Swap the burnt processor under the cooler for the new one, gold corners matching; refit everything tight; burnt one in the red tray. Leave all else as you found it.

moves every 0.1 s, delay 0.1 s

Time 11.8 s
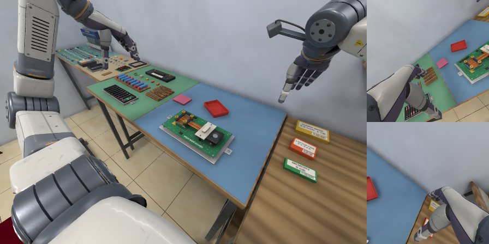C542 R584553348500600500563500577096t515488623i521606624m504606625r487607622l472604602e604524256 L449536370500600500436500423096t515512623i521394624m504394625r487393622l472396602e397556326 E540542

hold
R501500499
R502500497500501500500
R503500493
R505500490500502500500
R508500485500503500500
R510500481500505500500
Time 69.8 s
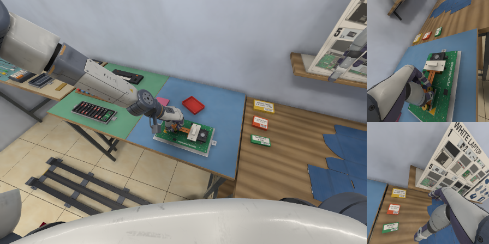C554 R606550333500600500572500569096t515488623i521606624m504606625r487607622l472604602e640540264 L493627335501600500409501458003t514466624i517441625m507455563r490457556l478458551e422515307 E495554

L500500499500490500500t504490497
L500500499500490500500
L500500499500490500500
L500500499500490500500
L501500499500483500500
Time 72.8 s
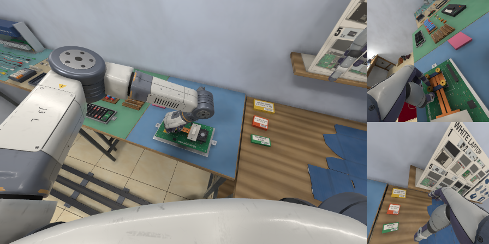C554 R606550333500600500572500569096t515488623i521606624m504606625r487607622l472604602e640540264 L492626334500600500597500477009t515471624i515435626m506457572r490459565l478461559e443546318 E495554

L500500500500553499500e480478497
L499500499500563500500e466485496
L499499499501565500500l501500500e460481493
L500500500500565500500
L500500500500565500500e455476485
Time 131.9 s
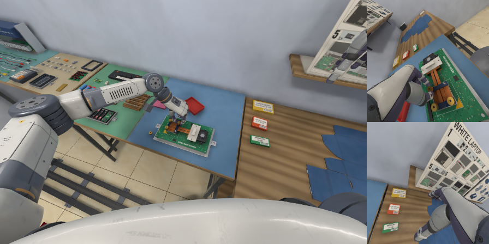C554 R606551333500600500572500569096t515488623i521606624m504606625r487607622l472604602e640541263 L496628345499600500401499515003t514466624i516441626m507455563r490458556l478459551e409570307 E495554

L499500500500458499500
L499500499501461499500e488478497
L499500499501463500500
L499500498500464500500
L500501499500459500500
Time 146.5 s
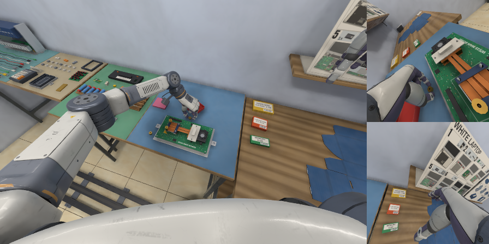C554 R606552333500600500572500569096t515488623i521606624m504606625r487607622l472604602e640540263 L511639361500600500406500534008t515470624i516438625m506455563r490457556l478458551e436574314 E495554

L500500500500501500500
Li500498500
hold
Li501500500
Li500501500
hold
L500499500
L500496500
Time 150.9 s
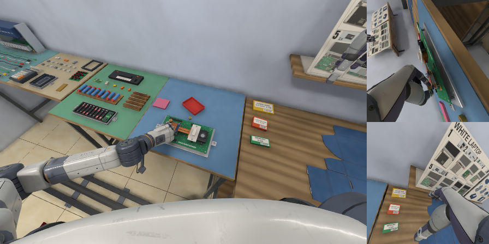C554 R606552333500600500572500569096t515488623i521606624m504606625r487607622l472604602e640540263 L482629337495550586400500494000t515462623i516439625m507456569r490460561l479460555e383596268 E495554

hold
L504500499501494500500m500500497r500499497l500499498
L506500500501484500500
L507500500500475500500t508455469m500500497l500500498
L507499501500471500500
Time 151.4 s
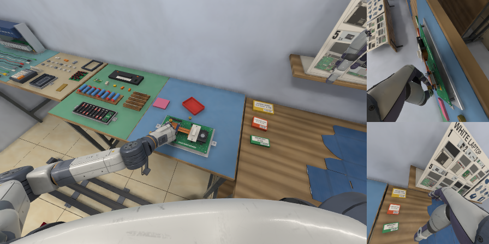C554 R606552333500600500572500569096t515488623i521606624m504606625r487607622l472604602e640540263 L482629337484550585402500481000t515462623i516440624m507456565r490459557l479459552e386600268 E495554

L507499501500470500500t509454468i512549464m500499498r500499499l500499499e550538507
L507499502500470500500e554534509
L507499502500470500500e557530509
L506499503500469500500r499499499e558526507
L505500503500476500500
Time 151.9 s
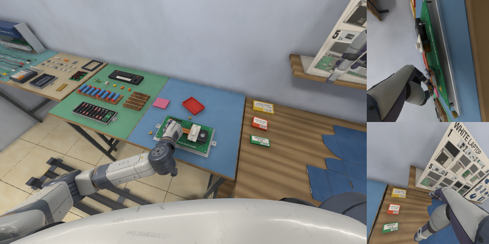C554 R606551333500600500573500569096t515488623i521606624m504606625r487607622l472604602e640540263 L483629337449550570419500441000t515462623i516440624m507455562r490458556l478458551e409617271 E495554

L504500502500486500500
hold
hold
hold
Lt505464479i509541476
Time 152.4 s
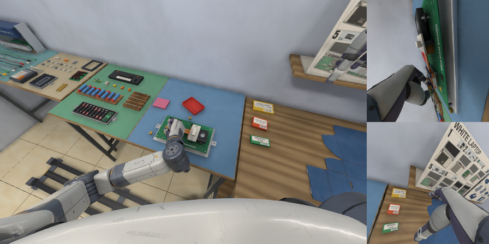C554 R606552333500600500572500569096t515488623i521606624m504606625r487607622l472604602e640540263 L483629337434550556435500424000t515462623i516439624m507455562r490457556l478458551e421622272 E495554

Lt502486495i503515495
Lt500501500i500499500
L501500500t500502500i500496500
Lt500503499i499494500
hold
Li499500500
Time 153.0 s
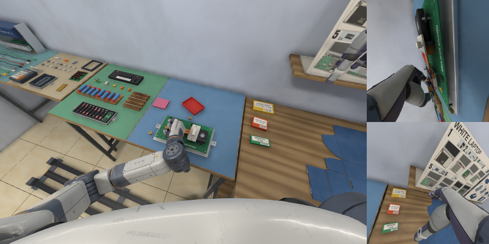C554 R606552333500600500572500569096t515488623i521606624m504606625r487607622l472604602e640540263 L483629337435550556435500424007t515467623i516435624m507455562r490457556l478458551e421622272 E495554

Li500504500
L500499500t500505501i500502500m500501505r500502503l500500502
L500496500i500499500m500503505r500502506l501502505
L500492500499501499500t500504501i500498501m499500506r500501504l501504505
L499487500496506495500i500498501m499500503r500499505l501502505
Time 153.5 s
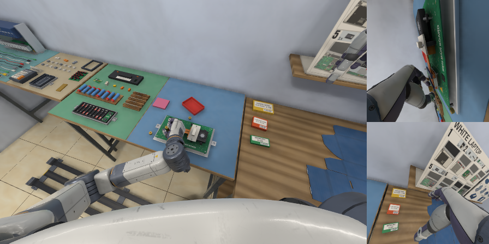C554 R606552333500600500573500569096t515488623i521606624m504606625r487607622l472604602e640540263 L483628337435550556435500424010t515472624i515435625m507457567r490459560l478459554e421622272 E495554

L497484500491511491500m500499507r500500505l500501504
L495486501483517486500t500499501i500501500e473491497
L495490502478522483500
L495492502475524482500t500499500
L495494503473524484500
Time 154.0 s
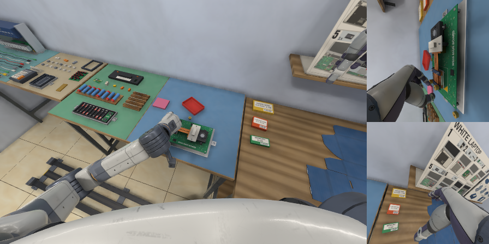C554 R606552333500600500572500569096t515488623i521606624m504606625r487607622l472604602e640540263 L483623338461574555418499443011t515472625i515435626m507456574r490459565l478461559e412618272 E495554

L496495504472524486500
L497496505471525488500
L497496505469528491500
L497496505469532494500e508478533
L499497505475540499500e521481537
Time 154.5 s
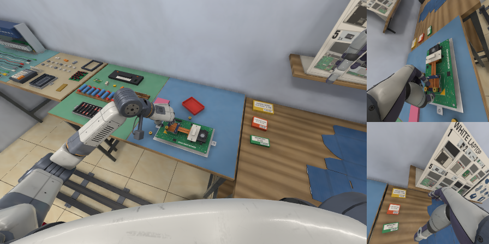C554 R606552333500600500573500569096t515488623i521606624m504606625r487607622l472604602e640540263 L482622338496598520401499485010t515471624i515435626m507456574r490459565l478461559e400605279 E495554

L501499503483548501500
L501499501491554502500
L501500499496558501500e531474537
L501500499499559500500e524460537
L500501500500558500500e520448537
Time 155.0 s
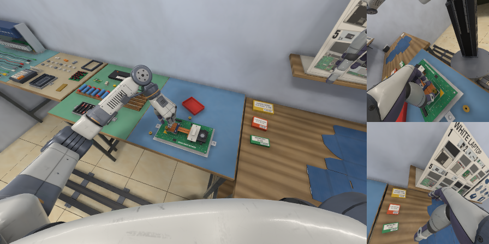C554 R606552333500600500573500569096t515488623i521606624m504606625r487607622l472604602e640540263 L482621338500600500425500566011t515471624i515435626m507456574r490459565l478461559e413595298 E495554

L499500501501558500500e522440536
L500500501500558500500e527442530
L500500501500559500500e532443525
L500501500500558500500e533445519
L500500500500557500500e531449513
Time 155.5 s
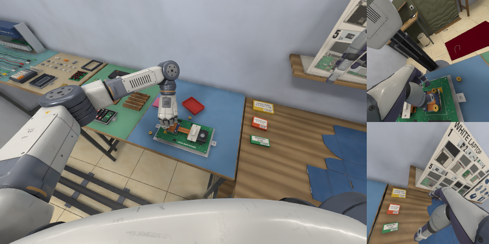C554 R606552333500600500573500569096t515488623i521606624m504606625r487607622l472604602e640540263 L482622338500600500514500599011t515471624i515435626m507456574r490459565l478461559e425568313 E495554

L499501499500553500500e525464508
L500501499499542500500
L500501500499529500500
L500500501500515500500
hold
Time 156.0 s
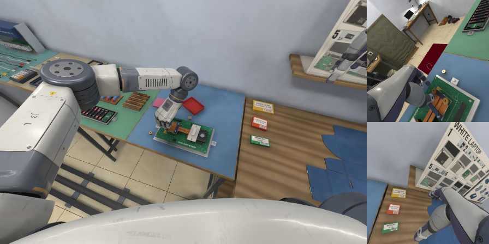C554 R606552333500600500573500569096t515488623i521606624m504606625r487607622l472604602e640540263 L482622338500600500576500565011t515471624i515435626m507456574r490459565l478461559e435553317 E495554

hold
hold
L500503499
L500507499
L500512499
L500514500
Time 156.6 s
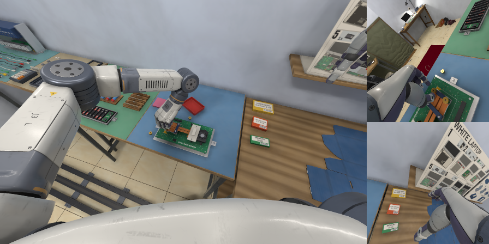C554 R606552333500600500572500569096t515488623i521606624m504606625r487607622l472604602e640540263 L482623338500600500577500564011t515471624i515435626m507456574r490459565l478461559e435553317 E495554

L500514500
L500510500t500495500i500505500
L500506500
Li501506500
Lt500501500i501506500
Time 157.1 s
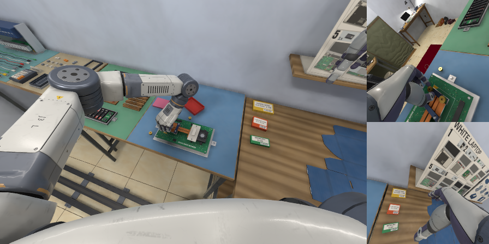C554 R606552333500600500572500569096t515488623i521606624m504606625r487607622l472604602e640540263 L482628338500600500577500564005t515468624i515438626m507456574r490459565l478461559e436556317 E495554

Lt500499499i500502499
Lt500494498i500505498m500500499
Lt501489497i501509496m500500497r500500497l501499498
Lt501488497i502511497
L500499500500495501500m500500497r500500497l501499497
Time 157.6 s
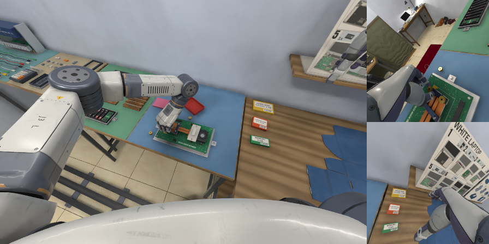C554 R606552333500600500572500569096t515488623i521606624m504606625r487607622l472604602e640540263 L482628338500600500577500564003t515467624i516441625m507456573r490459565l479461559e436557317 E495554

L500500500500475500500i502511496m500500497r500500497e495504499
L499500500500452500500m500500497l500500498
L499500501500438500500i501510496m500500497r500500497l500500498e475511495
L499500501500434500500t506489497m500500497l500500498
L499500501501434500500t510489497i501509497m500500497r500499497l500499498e457509489
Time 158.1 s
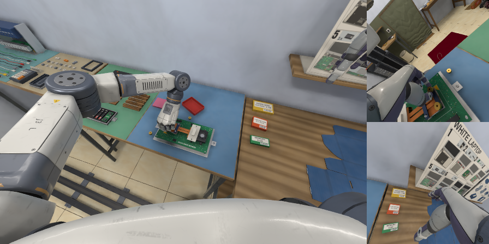C554 R606552333500600500572500569096t515488623i521606624m504606625r487607622l472604602e640540263 L482628338500600500534500594002t509466624i516442625m507456568r490459560l479460555e431560316 E495554

L497500501501433500500t512492498m500500497l500499498
L496500501500434500500e444502479
L496500500500434499500m500499498r500499498l500499498e444499476
L496500499500434499500e444494472
L496500498500436499500e448490470
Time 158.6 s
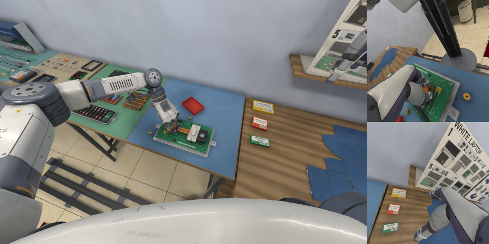C554 R605552333500600500572500569096t515488623i521606624m504606625r487607622l472604602e640540263 L483628338499600501430499572001t512464623i516442625m507456564r490458557l478459552e408562308 E495554

L497500497500444499500e461484476
L498499496500454499500e475477484
L499500496500460500500e484471490
L499500496500464500500e492472495
L500500496501468499500e498471498
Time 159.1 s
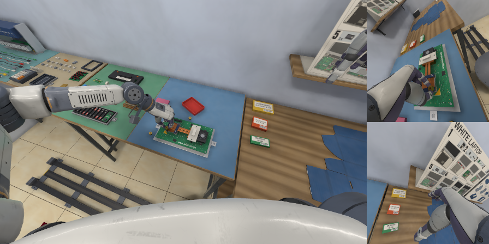C554 R606552333500600500572500569096t515488623i521606624m504606625r487607622l472604602e640540262 L482629339499600500401499489001t514464623i516441625m507455564r490458556l478458551e392554299 E495554

L500500495500471499500e501476500
L501500495500472500500e499492499
L501500495500472500500
L502500495500466500500t507492498m500500499r500499500
L502500496500458500500
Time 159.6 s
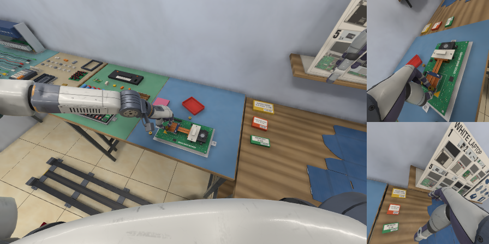C554 R606551333500600500573500569096t515488623i521606624m504606625r487607622l472604602e640540263 L482628338500600500419500442001t514465623i516441625m507455564r490458556l478458551e391547298 E495554

L502500497500452500500e513531508
L503501497501444500500
L504500497501438501500e540527525
L504500498501435501500e550526528
L504500499500435501500e556525526
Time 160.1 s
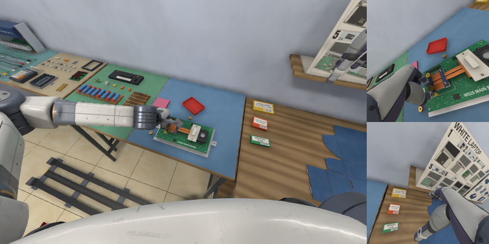C554 R606551333500600500573500569096t515488623i521606624m504606625r487607622l472604602e640540263 L482628338500600500492500400002t516465624i516441625m507455563r490457556l478458551e398562303 E495554

L504500500500434500500e558511525
L504500500500434501500e558489525
L504500501500435501500e557469523
L503499502501441502500t503494498i501506498e548466517
L503499503501463501500t501499500i500501500e530478509
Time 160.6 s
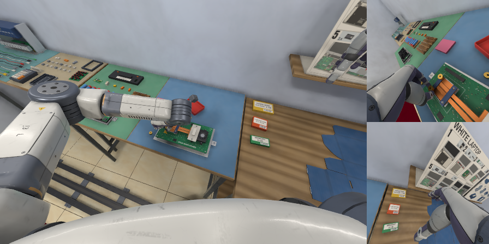C554 R606552333500600500573500569096t515488623i521606624m504606625r487607622l472604602e640540263 L482629338501600499585499447002t516466624i516442625m507455563r490457556l478458551e424562315 E495554

Lt500502500i500499500
Lt501504500i500498499
Lt501504500i500498499
hold
Lt500501500m500500501r500500501l500500501
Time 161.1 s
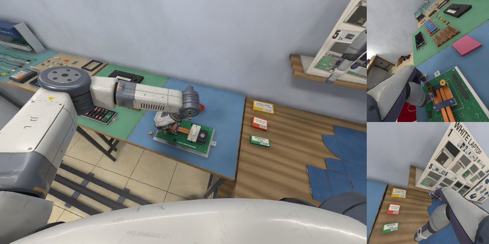C554 R606552333500600500572500569096t515488623i521606624m504606625r487607622l472604602e640540263 L482628338500600500597500478008t516469624i516438625m507455563r490457556l478458551e431557316 E495554

Li500499500m500501505r500503503l500502504
Li500498500m500501504r500502506l500501503
L499500500t499501500m499501507r500501504l501502505
Lm499500504r500500503l501500503
Lm500499504r500500502l500500503
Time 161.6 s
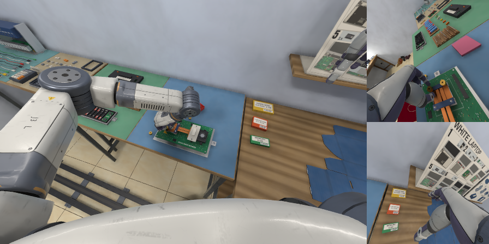C554 R606552333500600500572500569096t515488623i521606624m504606625r487607622l472604602e640540263 L482628338500600500597500477009t516471624i515435625m507456568r490459561l478460555e431556316 E495554

Lm500500502r500500502l500500502e500504500
Lm500500502r500500502e497514498
Lm500500502r500500502e496520497
L500500500500515500500m500500502r500500502l501500501e490514496
L500501500500539500500
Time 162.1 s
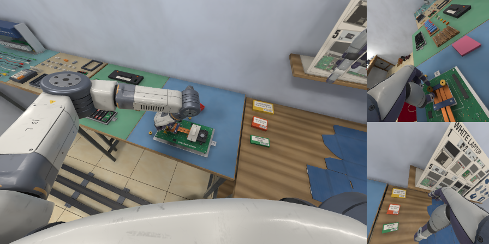C554 R606552333500600500572500569096t515488623i521606624m504606625r487607622l472604602e640540263 L482628338500600500597500477010t515471624i516435625m506456572r490459564l478460558e429561316 E495554

L500500500500558500500m500500501
L499499500500565500500l500501501e461472491
L500499499500566500500
L500499499500566500500e452474481
L500500499500566500500
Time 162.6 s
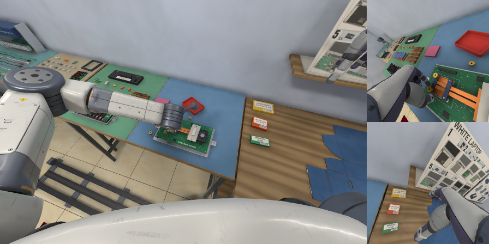C554 R606551333500600500573500569096t515488623i521606624m504606625r487607622l472604602e640540263 L482628338500600500544500410010t515471624i516435625m507456574r490459566l479461560e414553312 E495554

L500500500500565500500e456476475
L499500500500563499500
L500500499499561499500i499500501e482464484
L500500500500551499500
L501499501500533499500
